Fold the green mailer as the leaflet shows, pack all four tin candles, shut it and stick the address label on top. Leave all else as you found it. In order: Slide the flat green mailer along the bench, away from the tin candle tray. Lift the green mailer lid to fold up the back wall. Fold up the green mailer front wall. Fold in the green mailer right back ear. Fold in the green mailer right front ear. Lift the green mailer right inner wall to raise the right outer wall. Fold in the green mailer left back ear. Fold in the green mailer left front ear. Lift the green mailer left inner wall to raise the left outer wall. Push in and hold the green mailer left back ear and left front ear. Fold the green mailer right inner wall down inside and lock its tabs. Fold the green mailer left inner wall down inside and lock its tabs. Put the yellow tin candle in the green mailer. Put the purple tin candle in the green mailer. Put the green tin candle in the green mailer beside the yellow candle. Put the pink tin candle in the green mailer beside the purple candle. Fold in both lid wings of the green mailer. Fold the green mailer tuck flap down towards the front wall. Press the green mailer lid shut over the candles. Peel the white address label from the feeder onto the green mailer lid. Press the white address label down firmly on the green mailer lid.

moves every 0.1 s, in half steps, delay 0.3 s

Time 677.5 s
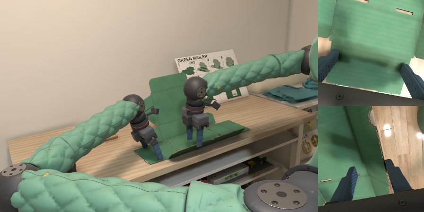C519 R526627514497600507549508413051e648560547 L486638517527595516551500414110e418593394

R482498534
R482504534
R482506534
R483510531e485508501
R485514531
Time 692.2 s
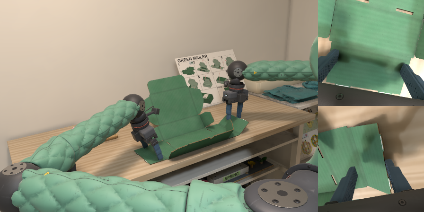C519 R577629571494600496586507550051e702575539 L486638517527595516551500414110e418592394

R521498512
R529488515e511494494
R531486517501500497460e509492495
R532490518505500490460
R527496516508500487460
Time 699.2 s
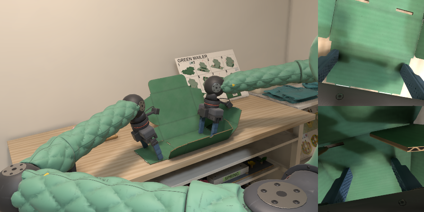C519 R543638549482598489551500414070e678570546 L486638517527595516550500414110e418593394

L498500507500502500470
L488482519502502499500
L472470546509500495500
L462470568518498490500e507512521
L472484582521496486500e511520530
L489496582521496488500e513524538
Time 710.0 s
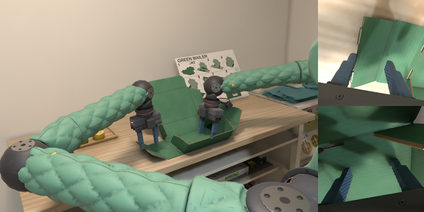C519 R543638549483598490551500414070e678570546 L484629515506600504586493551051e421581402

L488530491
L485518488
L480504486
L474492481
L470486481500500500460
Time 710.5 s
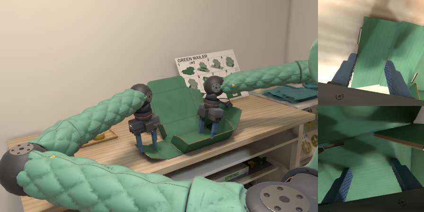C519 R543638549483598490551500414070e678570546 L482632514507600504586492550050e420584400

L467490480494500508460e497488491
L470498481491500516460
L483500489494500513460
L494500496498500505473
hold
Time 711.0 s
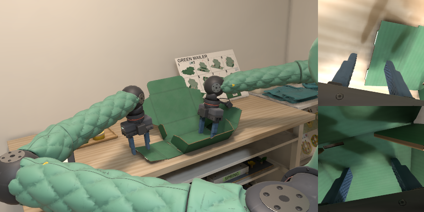C519 R543638549482598490551500414070e678570546 L474633510505600503586494550048e418583394

L502496499
hold
hold
hold
L501514497
L504530499
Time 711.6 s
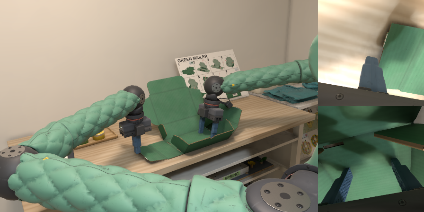C519 R543638549482598490551500414070e678569546 L472633508500600500586500551000e418582394

L504530499
L504518501
L508508504
L513500506
L513488506503500497500
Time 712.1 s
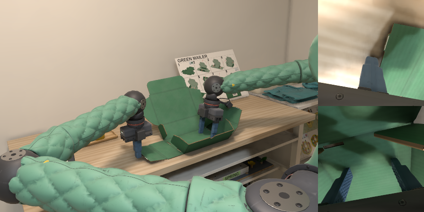C519 R543638549482598490551500414070e678569546 L472638508500600500586500551000e418584394

L510476505506500494500
L515464505511500490500
L523452511514500487500e497496492
L536440519517500483500e499496498
L550434527521500482500e503500508
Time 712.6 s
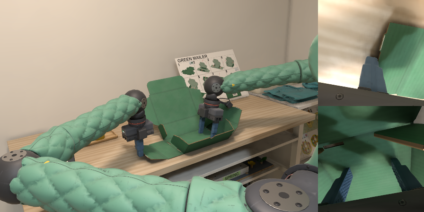C519 R543638549483598490551500414070e678569546 L474637510502600502586497551000e418585395

L564436537523500481500e508500523
L577438543521500480500
L582446547516500484500
L580460546509500490500
L586476551e532492578
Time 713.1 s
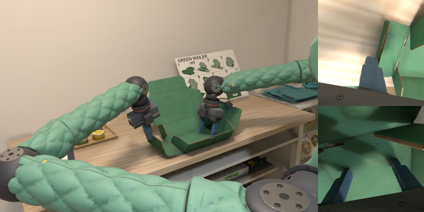C519 R543638549483598490551500414070e678570546 L487620517518596521584474548000e418583394

L586494551e534492579
L582510547502500499500
L569516539
L523508511
L474486481
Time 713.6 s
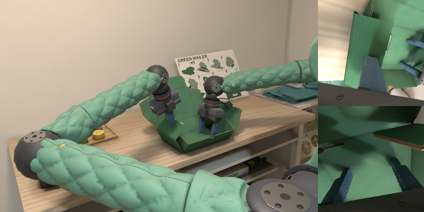C519 R543638549482598490551500414070e678570546 L509613530524594526582466547000e425580411

L448474465
L443474465e478500455
L446486466e481500458
L448498467e480508456
L446506466e480516454
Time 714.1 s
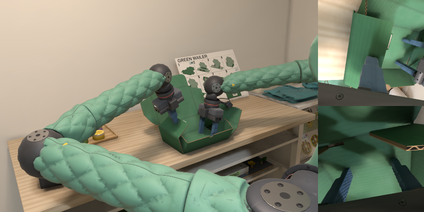C519 R543638549482598490551500414070e678569546 L508612529524593527582466546000e426581413

L448502467500504500500e484512459
L464490477499516504500
L483474489499528509500
L497460497500542513500
L499462498499552515540
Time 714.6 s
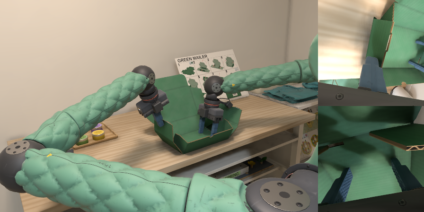C519 R543638549482598490551500414070e678569546 L495612522525593526582466545000e420581400

L504470499500558517540
L510478503500560517540e520486546
L516488509500560517540e521488548
L519494510500560517540e525490553
L523498511500560517540e524494549
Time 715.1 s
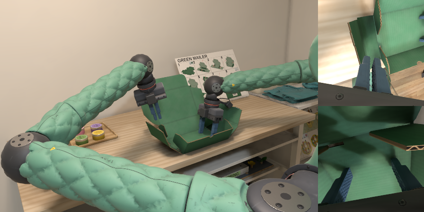C519 R543638549482598490551500414070e678569546 L493603521521596515597478503017e422578403

L524502513500558517540
L522508514500558517523
L524516513500560517500
L522530514500558517500
L518544515499552515500e520514538
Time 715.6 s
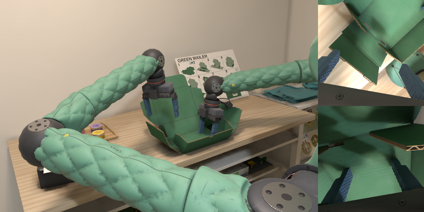C519 R543638549482598490551500414070e678569546 L499603524512599505586493450109e427574415

L513550514500540511500e518514532
L510544511501528508500
L504526505501516504500
L502506499
L499498498500500500500
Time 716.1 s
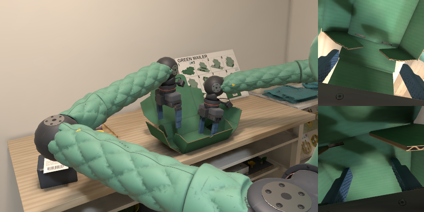C519 R543638549482598489551500414070e678569546 L503612528501600502557501418109e432576424

L499498498
hold
hold
L499498496
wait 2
L499498498
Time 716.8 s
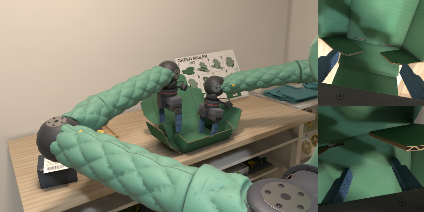C519 R543638549482598489551500414070e678570546 L504616529499600502551502414109e433577425

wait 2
L500508500
L500518500
L499520498
L499514498
L504510499
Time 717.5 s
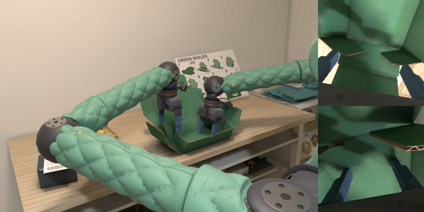C519 R543638549482598489551500414070e678570546 L504618529499600502551502414109e433578425

L509514501500500500472
L513518502501500502500
L515524501503500501460
L512530498503500501460
L507530495500498500460
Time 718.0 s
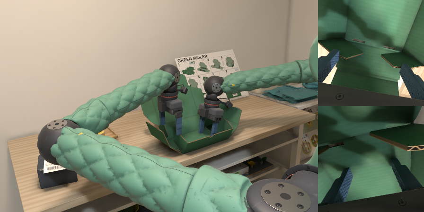C519 R543638549482598490551500414070e678570546 L505620529499600502551502414108e433579426

L505528496497498499473
L503524497497500497483
L501522496
L499518496
hold
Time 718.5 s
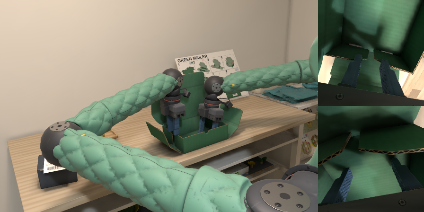C519 R543638549482598489551500414070e678570546 L507624529499600501551501414023e434581427

hold
R501486497500500500496
R503454497
R506414498e504470494
R505390502503500501500e499456492
R490388520514502504500e493452492
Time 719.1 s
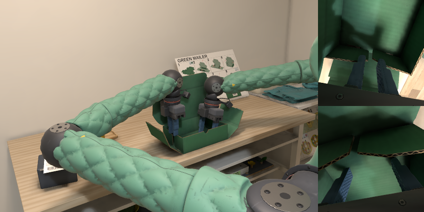C519 R543638549482598489551500414070e678570546 L507625529500600501551500414021e434582427

R474400541525502506500e481456494
R463412557534504507500e471458495
R459426563537504510500e467464497
R465444552532502508500e471474497
R480460539525500506500e482484498
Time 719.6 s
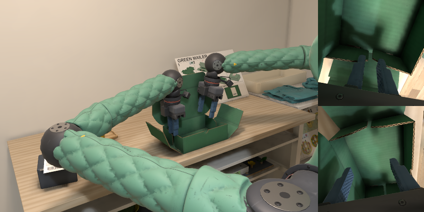C519 R542612554479598499550510414066e679558543 L507625529500600501551501414021e434582427

R515480514519490506500
R552494492513478506500
R586502478512464504500
R603504479515450505500
R600504495517436507500e622554472
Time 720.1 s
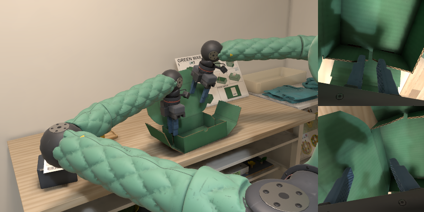C519 R536599566473593524550535420065e678551541 L507625529500600501551501414022e434582427

R584502517519428506500e606556471
R569500529522424507500e582552473
R562500533520426508500
R559498535519428506500
R559498535521428505500
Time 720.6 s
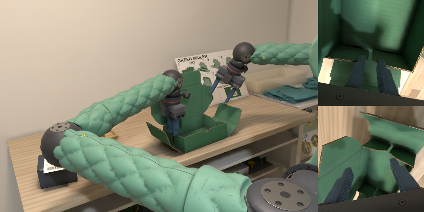C519 R558600564458589521575546453066e708562534 L507625529500600501551501414021e433582427

R556506533522428507500
R552530533520432508500e521538493
R538560529515444505500e508536499
R512588517510470503500e496532506
R494598506e489534510
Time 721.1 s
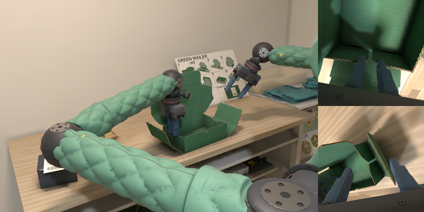C519 R576601573444583503582554519066e724574527 L507625529500600501551501414021e433582427

R490582501e485526512 L499516496
R491556499e488514508
R496524499e486512509
R499502498e491504505
Re491500505 Le505508509
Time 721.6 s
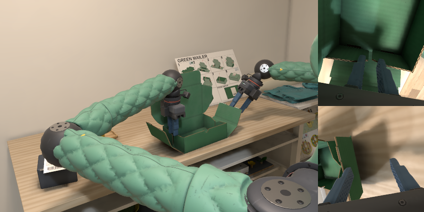C519 R581621579442581492569554549066e726582527 L507625529500600501551500414021e433582427

hold
hold
hold
R491498512500494500500
R485498522500490500500
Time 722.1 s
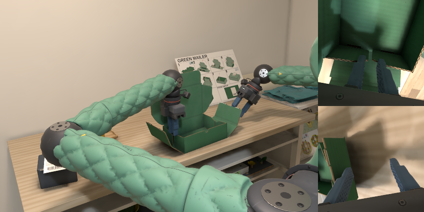C519 R581626579442581493569554549066e726583527 L507625529500600500551501414021e434582427

R476490510
R470480487
R465472474499500503500
R460470470498500505500
R455474467496498506500
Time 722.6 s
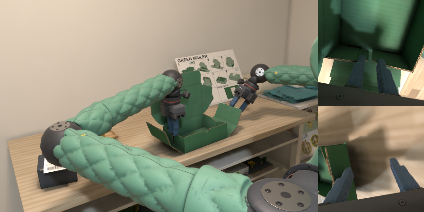C519 R578626582442581490567554551066e722583530 L507625529500600500551500414021e433582427

R452480466494498508500e468498518
R449486465493498511500e471498514
R451494464493500511500e472506516
R451500464494498508500e470516517
R449504465494498508494e468512518
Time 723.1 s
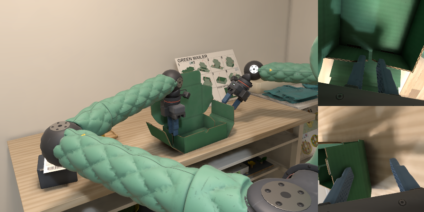C519 R567619575439578487563559550066e717582533 L507625529500600501551500414021e433581427

R452514466e464508517
R455512469502500499488e462498518
R467514478509502488500
R478514486514504478500
R485510488518504473500
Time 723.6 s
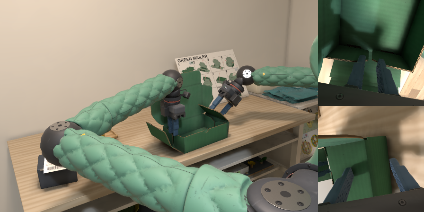C519 R555620567433572482558566548066e710583536 L507625529500600500551500414021e433582427

R488506491519502470500
R494502496512502481500
R499500498
R503500501501500497497
hold
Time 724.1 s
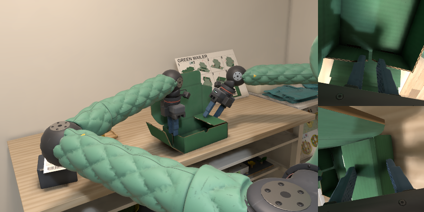C519 R548623563445583491568551552054e700575540 L507625529500600501551501414021e434581427

hold
hold
hold
R499504498513504489500
R499510498524508479496
R499514498529508481500
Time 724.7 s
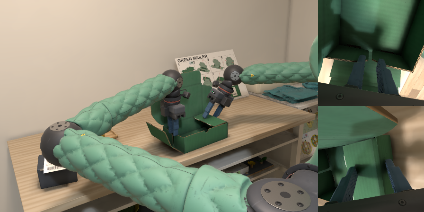C519 R547624563450586494571545554051e699574540 L507625529500600501551501414021e434581427

R502518499530506488491e478478503
R505524502530506489500
R503522501529506492493
R503516503525506493500
R503510501521506493500
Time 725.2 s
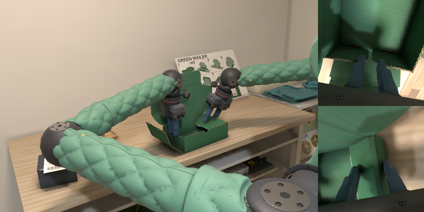C519 R548627563461591517579523557042e695568541 L507625529500600500551500414022e434581427

R505506502519506493500
R505506502519504493494
R505506502521504493500
R505506502523504494496
R504506501518502502500
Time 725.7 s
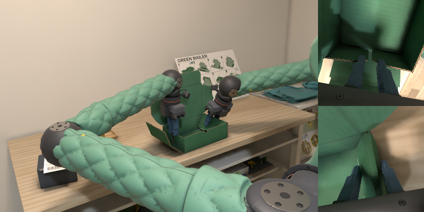C519 R549631564468587537583506556030e691565542 L507625529500600500551500414022e434582427

R504504501510500509482
R505502502505500509500
R503500501501500504500
R505500502
R506500504500500500497e500500500
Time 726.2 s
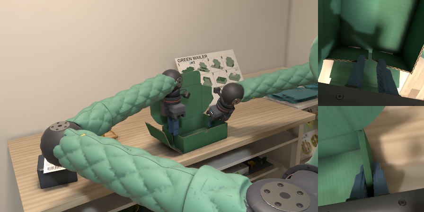C519 R550632565469581550584499554009e691566542 L507625529500600500551500414021e434581427

hold
hold
R504506501
R503514501
R502522499
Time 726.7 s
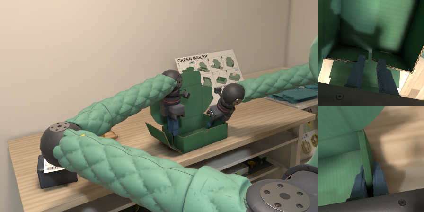C519 R550632565467580551584500554009e692566541 L507625529500600500551500414022e434582427

R504530501
R504538501
R504544501500500500505
R504546501
R503542501
R503544501
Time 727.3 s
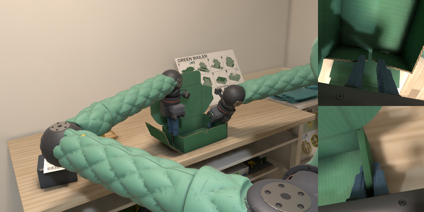C519 R550634564467579552584500554009e692567542 L507625529500600501551500414021e434582427

R501542504
R501540504
R501538504503500501500
hold
hold
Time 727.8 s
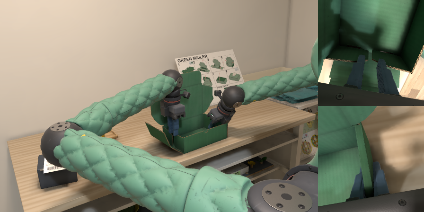C519 R551636564468581550584500554009e692568542 L507625529500600500551500414022e434582428

R499540504
R499542504
R499542504
hold
hold
R499544504
R499546504
hold
R500546506
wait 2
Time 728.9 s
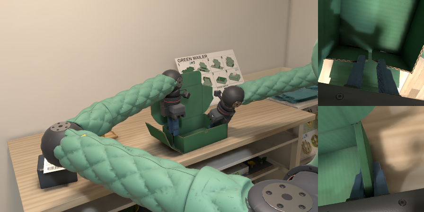C519 R551636564469582548584500554009e691568542 L507625529500600500551500414022e434582428

R500538506
R499528504
R499520504 L499516498
R499510504508500504510 L499512498501500502503
R498504505508500504504e494502502 L499510498
R498498505 L499506498
R499496504 L499502496
R499498504 L499498496
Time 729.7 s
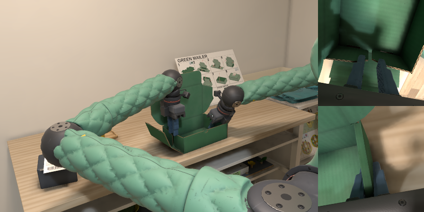C519 R551636564469582548584500554009e692568542 L507625529500600500551500414022e434582428

R499496503
R500494500
R500494500
hold
hold
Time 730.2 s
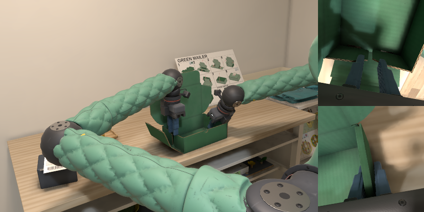C519 R551635565468581550584500554013e692566542 L507624529500600500551500414025e434581427

hold
L501500496494500496504
L502498495490500491500
L501500496492500494500
L499500496
hold
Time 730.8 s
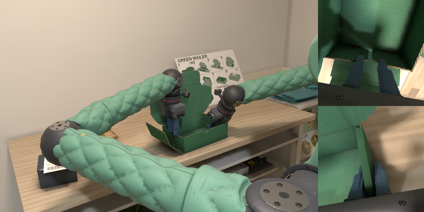C519 R551634565468580551584500554013e692566541 L507624529501600499551499414025e434581427

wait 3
R502496499 L499504498500500500497
R505496502 L499506498
hold
R500496500
R499496498500500500495
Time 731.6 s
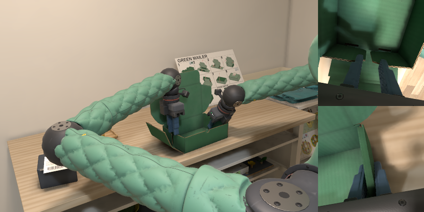C519 R551634565467580551584500554013e693566541 L507624529503600495550494414029e434582428

R499496498
hold
R499496498500500500497
hold
hold
